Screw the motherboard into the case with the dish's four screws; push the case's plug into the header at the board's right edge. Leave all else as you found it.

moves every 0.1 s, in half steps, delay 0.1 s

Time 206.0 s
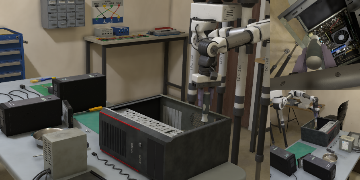C516 R572627635500600498401500488031e647554685

R504510500499630498500
R506508499500630500500
R506508499500630500500
R505508497499630498500
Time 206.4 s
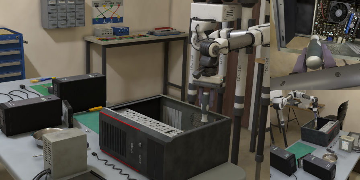C516 R573628635498600498427500568031e649559686

R502508496499630498500
R501506495499630498500
R501508495499630498500
R501508495499630498500
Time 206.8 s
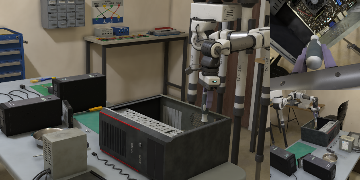C516 R573628634498600500505500600031e650562685

R500508496499630498500
R499506494499630498500
R497506495499630498500
R498506497497630499500
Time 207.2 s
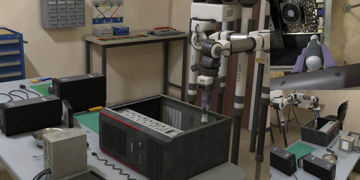C516 R573628634498600502573500569031e649565684

R496506498497630499500
R496506498497630499500
R495508499499630498500
R496506500499630498500
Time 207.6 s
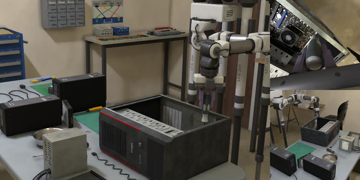C516 R572628633499600502599501489031e648567683

R496506500497622499500
R498506501500582500500
hold
R500506500500508500500
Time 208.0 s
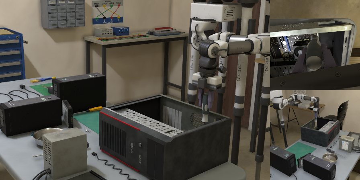C516 R571628633501600502571501429031e647568682

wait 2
R500500500
R500494500500494500500
R500488500500452500500
R502486499500406500500
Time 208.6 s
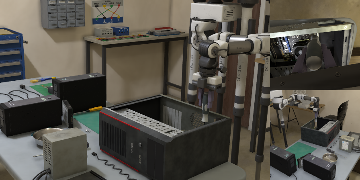C516 R571627633501600502572501431031e647568682

R503490498500380500500
R503496498500374500500
R504498500500374500500e506494506
R504498502501374502500
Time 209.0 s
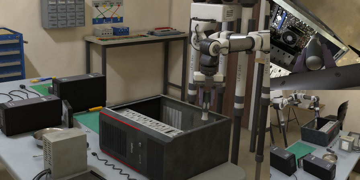C516 R572625633500600501599500515031e648565683

R502500503501374502500
R502500503501374502500
R502500503502372499500
R502498503500372500500
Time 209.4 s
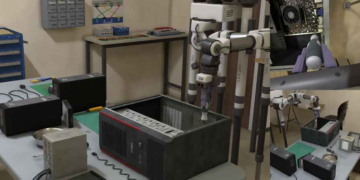C516 R572626634498600501562501579031e649563684

R500498504500374500500
R500498504501374502500
R499500505501374502500
R498500504501372502500
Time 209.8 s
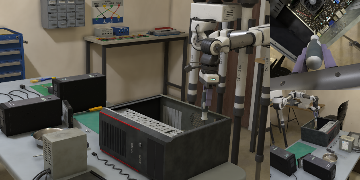C516 R572625635498600499469500595031e649558686

R495498503500372500500e493480500
R495498503500372500500
R495500503500374500500
R497500502501374502500
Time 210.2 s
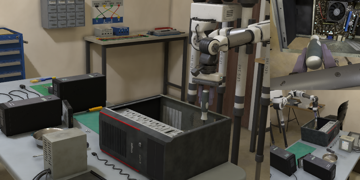C516 R572625635500600498407500537031e647553686

R494498501501374502500
R495498499500372500500
R495498499502372499500e483480494
R496500498500374500500e493508492
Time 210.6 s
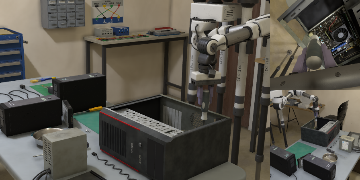C516 R571625635501600499407500463031e645548686

R496500498501374502500
R497498495501372502500e494494497
R497498495500372500500
R498498497500382500500
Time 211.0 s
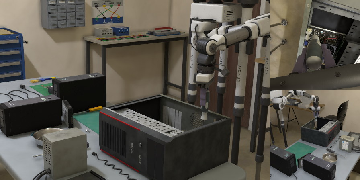C516 R570625634501600500469501405031e644548685

R499500498500422500500
hold
R500500500500494500500
hold
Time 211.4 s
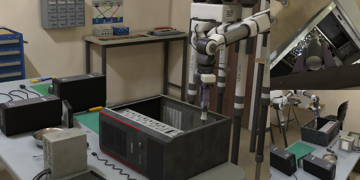C516 R570625634501600501514500401031e642544685

hold
R503504501
R506508499
R506510499
R502510499
R500510500
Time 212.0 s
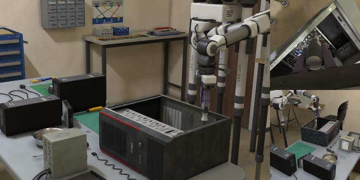C516 R571627634501600500514500401031e642545685

R498510501500506500500
R501510502500548500500
R500510504500592500500
R503510505500620500500
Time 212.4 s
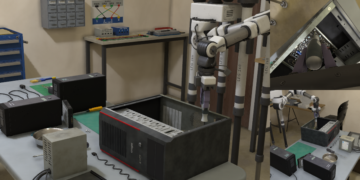C516 R571627634502600500503500400031e642546684

R503510505500628500500
R503510505500628500500
R505510504502628499500
R506510503501628497500
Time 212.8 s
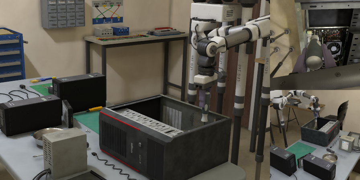C516 R571627635501600499421500438031e646551685

R506510503502630499500
R505510501499630498500
R505510501499630498500
R506510499501630497500
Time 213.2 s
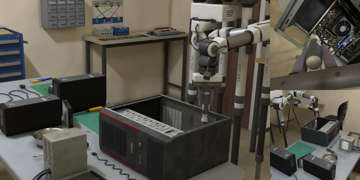C516 R572627635500600498400500509031e648555685

R506510499502632499500
R505510497501632497500
R505510497499630498500
R504510495501630497500
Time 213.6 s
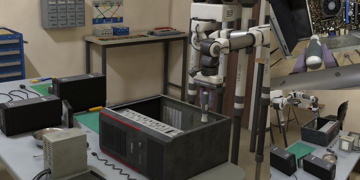C516 R572627635498600498443500582031e649559686

R504510495501630497500
R501510495499632498500
R500510496499630498500
R498510497499630498500
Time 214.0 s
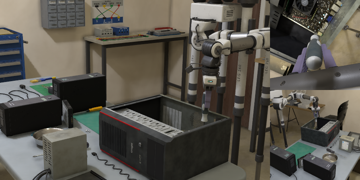C516 R573627634497600500526501597031e650563685

R498510497499630498500
R498510497499628498500
R496510498499628498500
R496510498499628498500
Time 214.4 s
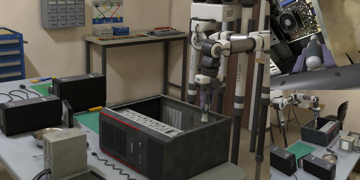C516 R572627633498600501591501542031e649566684

R497510499499628498500
R496510500499628498500
R497510502499620498500
R498510501499580498500
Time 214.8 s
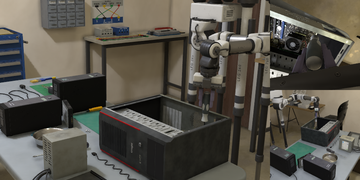C516 R571627633499600502591501458031e648568683

R500510500499536498500
hold
hold
hold
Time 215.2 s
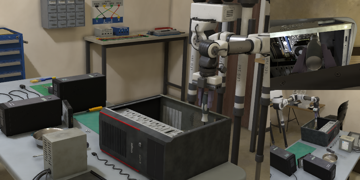C516 R571627633500600502570501429031e647568682

R502502499
R502494499499492498500
R502488499499452498500
R503484501500408500500
R504490500501380502500
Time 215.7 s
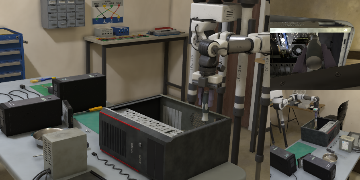C516 R571626633501600501588500453031e647566682

R503496498501374502500
R503500501503374501500e506492506
R504500502503374501500
R504500502500374500500
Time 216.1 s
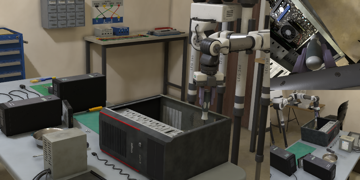C516 R572625633499600502593500536031e648564684

R503498501500374500500
R502498503500374500500
R500498504501372502500
R500500504501372502500e500486504
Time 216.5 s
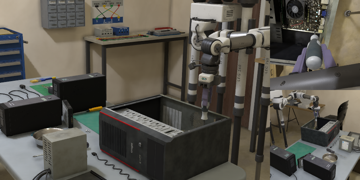C516 R573625634498600500543500590031e649561685

R499500505501374502500
R499500505502374499500
R498498504502374499500
R497498502500372500500
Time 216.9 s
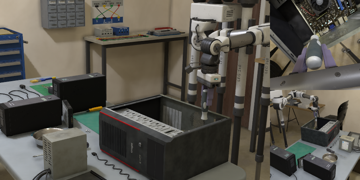C516 R572625635499600499458500591031e649557686

R495500503500372500500
R495500503500374500500e490478499
R495498503500374500500
R496498500500374500500
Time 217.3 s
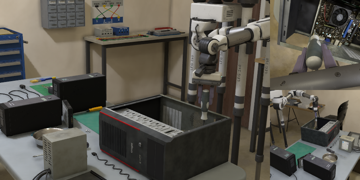C516 R571625635500600499401501516031e646551686

R495498499500372500500
R495498499501372502500e493498495
R496500498500374500500e499510494
R496500498500374500500
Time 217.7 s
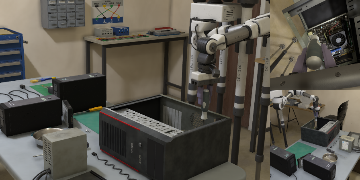C516 R570625635501600499424501435031e645549685

R497498495500374500500
R498498497500372500500
R498498497501380502500e487478501
R499500498500422500500
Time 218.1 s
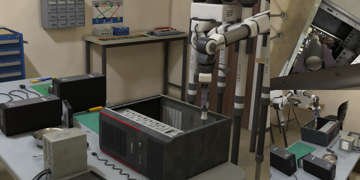C516 R570624634502600501500501400031e642544685

R499500498500468500500
R500498500500494500500
hold
hold
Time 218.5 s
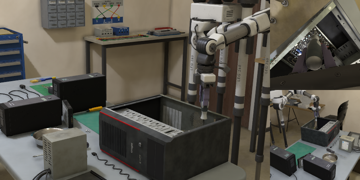C516 R570625634501600501514501401031e641543685

R503506501
R504510500499500498500
R504512500
R503508501
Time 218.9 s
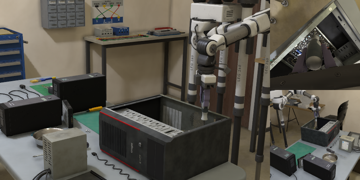C516 R571626634502600500514500401031e642544685

R501510502
R500510500
R500508500
hold
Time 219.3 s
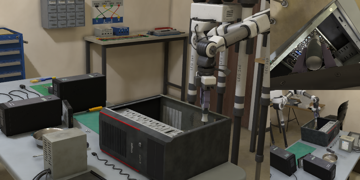C516 R571627634502600500514500401031e641544684

hold
R500512500500542500500
R499516503500584500500
R502518503500608500500
R503518505500612500500
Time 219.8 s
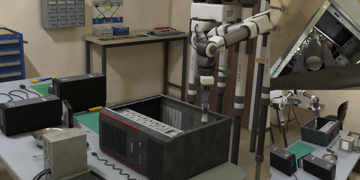C516 R571627635503600500480500402031e643547684

R503514505500612500500
R503514505500614500500
R505514501500614500500
R505514501502614499500
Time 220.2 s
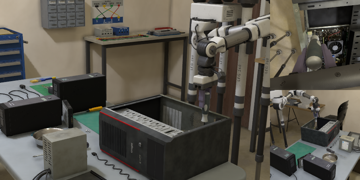C516 R571628635501600498424500435031e645550685

R505514501502614499500
R505514501500614500500
R505514501500616500500
R504514500501610497500
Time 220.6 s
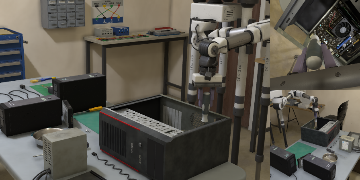C516 R572628636499600498401499513031e648555686

R504514500501574497500
hold
hold
hold
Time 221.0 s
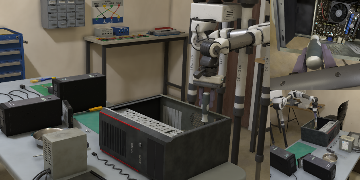C516 R573628635498600498414500551031e649557686

R500504500
R501494502502496499500
R499484503502456499500
R499478505502416499500e494476501
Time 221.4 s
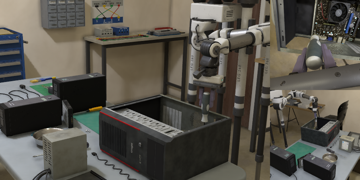C516 R573628635498600498414500551031e649556686

R498482504500428500500
R499494503500468500500
hold
hold
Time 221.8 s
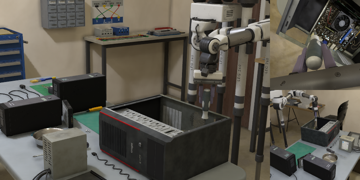C516 R572625636500600498401500512031e648553687

R500500500500500500500
R500486500
R498462501
R493440495500490500500
R480436486500470500500
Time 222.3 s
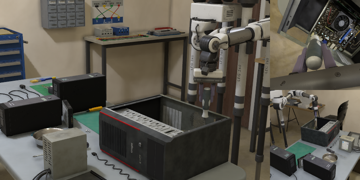C516 R572620636500600498401500512031e648550687

R465448472499442503500
R448470458500416504500e453498462
R438488448500398504500e444514451
R432498447500392504500e437510451
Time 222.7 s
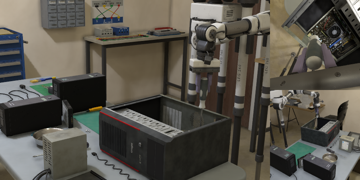C516 R565611630499600498405498468031e639548681

R432498447500390504500
R433498448500390507500
R438500448501394506500
R441504453501402506500
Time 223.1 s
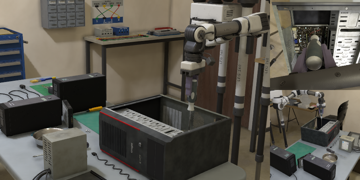C516 R551611619498600497453497412031e625546673

R449518460500420504500
R460538470499440503500
R472552479501464502500
R482554489501484502500
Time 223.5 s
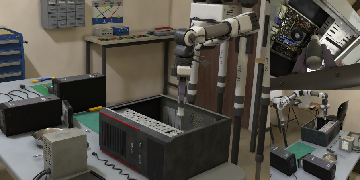C516 R543615612497600496499496400031e617547670

R493542495
hold
hold
hold
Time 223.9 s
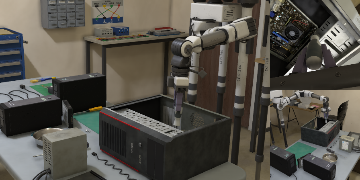C516 R540623611497600497506497400031e614551667

hold
R508508498
R514514496
R512516497500498500500
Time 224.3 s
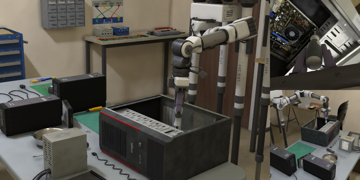C516 R541624611497600497506497400031e615551667

R504512500
R498512501
R498510501497508499500
R498508501496546498500
